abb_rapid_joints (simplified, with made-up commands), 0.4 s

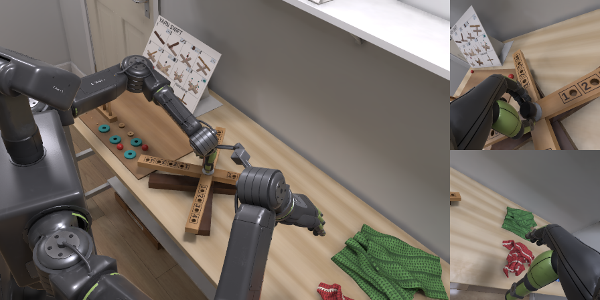R joints 88 65 -50 112 -103 99 -140, 459 -316 366, 0 0 -100, 100 0 0, 96, tips 15 -12 123, 21 106 124, 4 106 125, -13 107 122, -28 104 102. L joints 93 23 -107 96 63 -99 132, 513 140 115, 0 1 -100, -53 -85 0, 27, tips 15 -26 124, 24 -68 125, 6 -68 125, -10 -40 65, -22 -39 59. Torso joints 424. Base. Camera 74 -659 1023, 39 63 -67, 89 -45 9
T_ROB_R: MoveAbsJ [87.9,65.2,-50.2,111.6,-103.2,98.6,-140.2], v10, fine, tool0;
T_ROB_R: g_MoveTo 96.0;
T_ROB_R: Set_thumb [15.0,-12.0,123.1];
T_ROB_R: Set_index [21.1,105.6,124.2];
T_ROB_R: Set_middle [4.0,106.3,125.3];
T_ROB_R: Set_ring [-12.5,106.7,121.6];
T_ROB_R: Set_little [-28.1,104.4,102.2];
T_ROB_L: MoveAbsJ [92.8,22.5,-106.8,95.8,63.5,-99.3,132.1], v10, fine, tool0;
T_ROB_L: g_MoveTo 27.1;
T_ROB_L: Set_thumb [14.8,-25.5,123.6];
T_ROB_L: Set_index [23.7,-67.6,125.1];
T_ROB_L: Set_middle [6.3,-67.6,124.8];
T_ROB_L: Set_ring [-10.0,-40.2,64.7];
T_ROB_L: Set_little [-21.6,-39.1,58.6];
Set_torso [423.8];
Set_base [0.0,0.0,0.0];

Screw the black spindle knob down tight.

T_ROB_R: MoveAbsJ [87.5,65.4,-50.2,111.8,-103.3,98.3,-140.0], v10, fine, tool0;
T_ROB_L: MoveAbsJ [93.9,27.2,-108.6,102.0,57.4,-91.1,120.3], v80, fine, tool0;
T_ROB_L: g_MoveTo 11.0;
T_ROB_L: Set_thumb [16.9,-44.4,118.4];
T_ROB_L: Set_index [22.0,-56.0,122.1];
T_ROB_L: Set_middle [5.9,-57.9,121.4];
T_ROB_L: Set_ring [-9.9,-40.2,60.6];
T_ROB_L: Set_little [-20.7,-39.7,54.7];
Set_torso [426.2];
Set_base [0.0,-0.1,0.0];
